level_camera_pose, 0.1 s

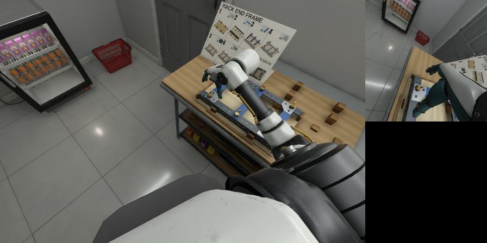R 131 545 525, 0 100 0, -50 0 87, 96, tips 15 -13 123, 23 106 124, 6 107 125, -10 40 66, -21 39 60. Base. Head -26 57. Camera 709, 0 84 54, 100 0 0
R533636381500600500450500587096t500500500i500500500m500500500r500500500l500500500 B500500500 E500500

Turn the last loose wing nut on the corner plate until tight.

R534626369500600500469500595096t500500501m500500499r500501499l500501500
